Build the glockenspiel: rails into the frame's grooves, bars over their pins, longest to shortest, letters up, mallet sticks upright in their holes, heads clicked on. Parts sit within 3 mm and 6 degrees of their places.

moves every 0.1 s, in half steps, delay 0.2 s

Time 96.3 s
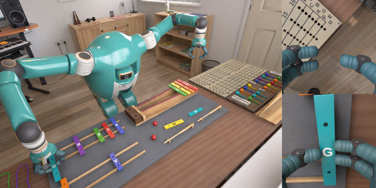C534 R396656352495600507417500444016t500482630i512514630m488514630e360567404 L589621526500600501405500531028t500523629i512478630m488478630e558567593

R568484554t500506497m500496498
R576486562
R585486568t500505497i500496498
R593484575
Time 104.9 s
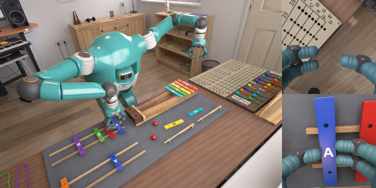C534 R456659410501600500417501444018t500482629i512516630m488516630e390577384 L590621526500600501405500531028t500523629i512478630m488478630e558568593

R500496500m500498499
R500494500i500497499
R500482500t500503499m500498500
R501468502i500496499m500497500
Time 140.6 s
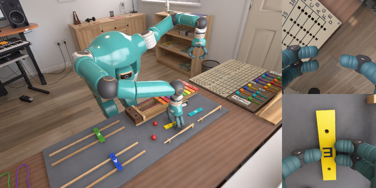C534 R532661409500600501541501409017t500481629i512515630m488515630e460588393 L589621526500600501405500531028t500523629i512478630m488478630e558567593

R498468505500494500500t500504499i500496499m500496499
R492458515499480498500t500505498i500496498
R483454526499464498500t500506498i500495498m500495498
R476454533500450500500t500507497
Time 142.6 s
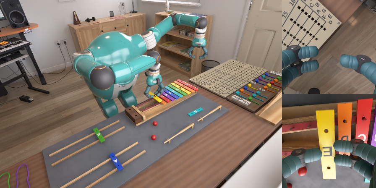C534 R510640445501600501583499555016t500481630i512514631m488514631e457575392 L589621526500600501405500531028t500523629i512478630m488478630e558568593

hold
hold
R501504502499500498500
R502508504
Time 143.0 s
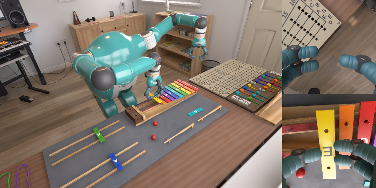C534 R510641446500600501582499557016t500482630i512514631m488514631e457576392 L589621526500600501405500531028t500523629i512478630m488478630e558568593

R501512502
R500516500t500504498
R500522500
R501524502
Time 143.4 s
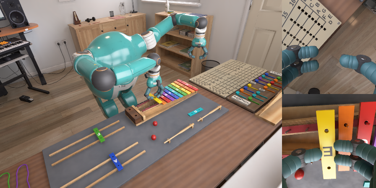C534 R510643446501600500582499557016t500482630i512514631m488514631e457577392 L590621526500600501405500531028t500523629i512478630m488478630e558568593

R501516502
R500506500
hold
hold
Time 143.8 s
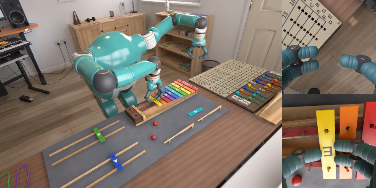C534 R510647446501600501582499557016t500482630i512514631m488514631e458580392 L589621526500600501405500531028t500523629i512478630m488478630e558568593

Rt500502499i500498499m500498499 L503506479t500501500i500499500m500498500
R499504498t500499500i500499500m500499500 L504514456500502500500
R501502497t500498500i500502500m500502500 L507520439500506500500
R499496498500502500500t500497499i500504500m500504500 L508524428500510500500
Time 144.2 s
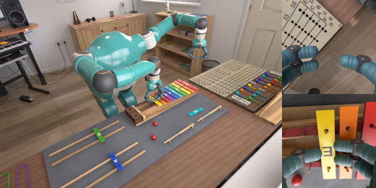C534 R510647446501600500582499557016t500481630i512514631m488514631e458580392 L590622522500600500405500531029t500524629i512477630m488478630e559567592

R498478496500506500500t500496500i500506501m500505501 L509528416500514500500
R491462491500510500500t500494500i500509500m500509500 L510530405500518500500
R476464472500526500500t500496500i500507500m500507500 L511534393500524500500
R462474452500546500500 L510536385500526500500
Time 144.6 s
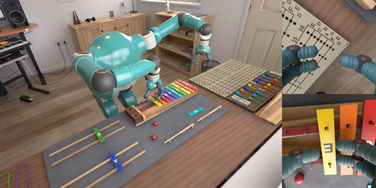C534 R509644445501600500584499554023t500478630i512518631m488518631e457579392 L592628506500600501408499539031t500524629i512477630m488476630e569566579

R451488439500560500500 L502538382497528499500e542502392
R445500435500570500500 L489540383497530499500
R443508432500578500500t500501500 L475538386499530498500
R443510432500584500500e415492478 L463540389500530500500
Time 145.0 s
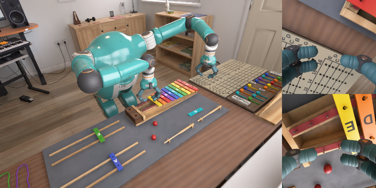C534 R501640435502600500598498521032t500475630i512524631m488524631e446575386 L593636481499600501418499557031t500524629i512477630m488476630e580566556

R447510434501586502500 L452536394497530499500
R449510438501586502500 L445536402497528499500e500516402
R446512442498588501500 L443534412500524500500e494514408
R443512445498588501500 L446530419500520500500e489514417
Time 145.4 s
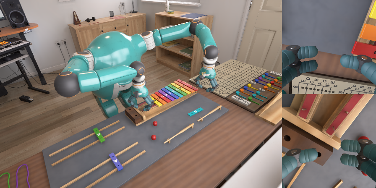C534 R489642420501600500591499459031t500475630i512524631m488524631e427574381 L584644458500600501432499574031t500524629i512477630m488476630e584570533

R441512450500586500500 L453528429498518501500
R439512456500586500500 L459526437498514501500
R435512460500588500500 L464524446500512500500
R430514464500586500500 L470522455499510498500
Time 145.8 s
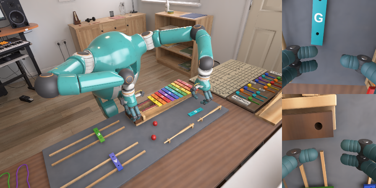C534 R476644408501600499547499412031t500476630i512524631m488524631e410573380 L573651441499600501444499583031t500524629i512477630m488476630e582573514

R426514471500584500500e415488522 L478522466
R425514478500584500500e418484528 L485524478498504501500
R425514482500578500500 L495516489
R427514486500572500500
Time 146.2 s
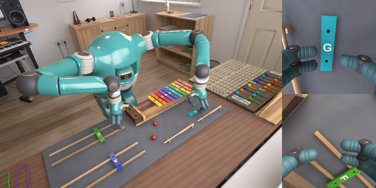C534 R460647401501600499484499401031t500476630i512524631m488524631e391572384 L567656432500600501449499586031t500524629i512477630m488476630e579577503

R430514487500564500500
R435514489500556500500
R441514488501548502500
R448516489501540502500
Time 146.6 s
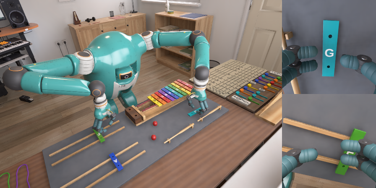C534 R445650398501600499437500422031t500476630i512524631m488524631e375570392 L566657431499600501450499587031t500524629i512477630m488476630e578578501

R458520491500530500500
R471520494500520500500
R486512498500510500500
L500500500
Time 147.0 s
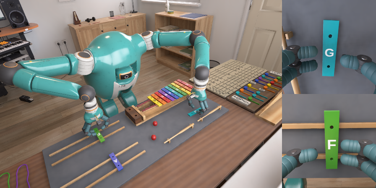C534 R434654396500600499419500442031t500476630i512524631m488524631e365568399 L566657431499600500450499587031t500524629i512477630m488476630e578578501

hold
hold
R505516497t500505500i500495500m500495500
R506528495500498500500
R505524496i500495500m500495500
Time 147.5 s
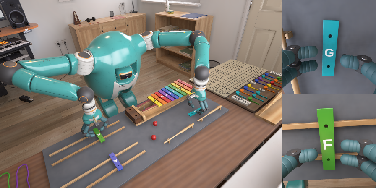C534 R433655396500600499417500444031t500476630i512524631m488524631e364567400 L566657431499600500450499586031t500524629i512477630m488476630e578578501

R502510499t500503500i500495500m500495500
Ri500495500m500495500
Rt500502500
Rt500501498i500497498m500497498
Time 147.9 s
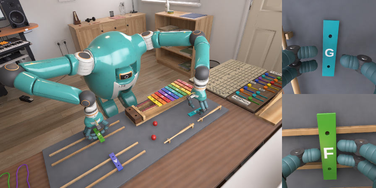C534 R434660395500600500418500443022t500480630i512519631m488519631e366569398 L566657431499600501450499586031t500524629i512477630m488476630e578578501

Rt500509494i500492495m500492495
Rt500516490i500487492m500487492
Rt500515491
Rt500515491i500487494m500487494
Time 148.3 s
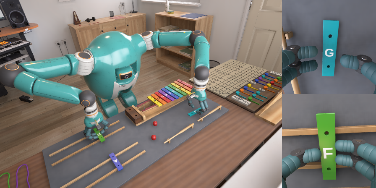C534 R434660395500600499418500443017t500481629i512516630m488516630e366569398 L566657431499600500450499587031t500524629i512477630m488476630e578578501

R500498500t500514492i500488495
R500496500m500488495
R500494500t500513493i500489495m500489495
R507484501t500511494i500491496m500491496
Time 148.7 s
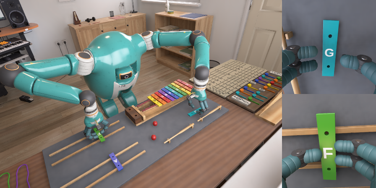C534 R434659395500600499418500443016t500482629i512515630m488515630e366569398 L566657431499600500450499587031t500524629i512477630m488476630e578578501

R517474503t500510494i500493497m500493497
R534470506t500509495i500495498m500494498
R553472508t500508495i500496498m500496498
R570474511t500507495
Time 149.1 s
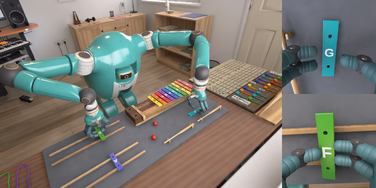C534 R435657395500600499418500443016t500481630i512514630m488514630e367569398 L566657431499600501450499587031t500524629i512477630m488476630e578578501

R581474513t500506496i500497499m500497499e576510455
R593474518e589506454
R601474526e606508457
R606474541t500507497i500496499m500495499e617508462
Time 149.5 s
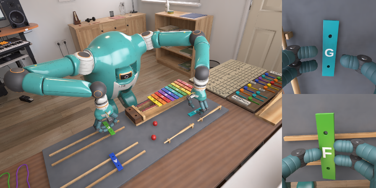C534 R450650398500600500417500444016t500481630i512514630m488514630e378571389 L566657431499600501450499586031t500524629i512477630m488476630e578578501

R607472558t500507496e626504472
R601472574e629500483
R589476586t500506496m500496499e626496496
R578478589i500497499m500497499
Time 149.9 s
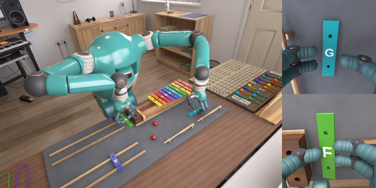C534 R473644406500600500417500444015t500482630i512514630m488514631e403572381 L566657431499600501450499586031t500524629i512477630m488476630e578579501

R569482585t500505497
R561484577i500498499
R552490568m500498499
R545494558t500504497i500498500
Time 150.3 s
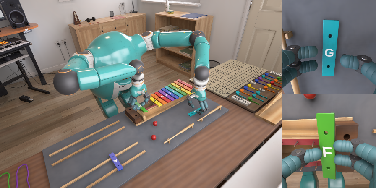C534 R489640423500600500417500444015t500482630i512514631m488514631e430571382 L567657431499600501450499586031t500524629i512477630m488476630e578579502

R539502550e559496523
R528514536
R516522519
R506518508
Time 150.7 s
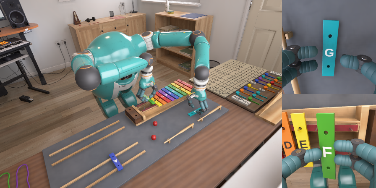C534 R501638439501600500417501444016t500482630i512514631m488514631e447571387 L566657431499600501450499586031t500524629i512477630m488476630e578579502

hold
hold
hold
R498498496497500493500
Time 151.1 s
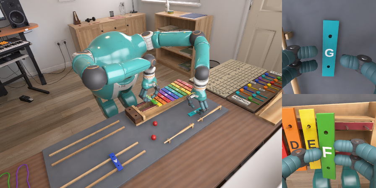C534 R503642441501600500417501444016t500481630i512514631m488514631e450573389 L566657431499600501450499587031t500524629i512477630m488476630e578579501

R497496495495500489500
R497496495494502487500
R500496496495502489500
hold
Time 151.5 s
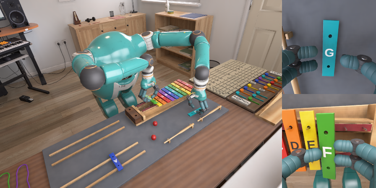C534 R503641441506600498417504444016t500481630i512514631m488514631e449572388 L566657431499600500450499587031t500524629i512477630m488476630e578578502

hold
hold
R500504500509498496500
R499508503516498492500
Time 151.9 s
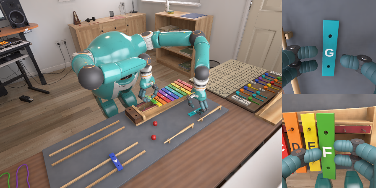C534 R503641440510599496417506444016t500481630i512514631m488514631e447571387 L566657431499600500450499586031t500524629i512477630m488476630e578578502

R498508501518498491500
R498506501516498492500
R500504500511498495500
hold
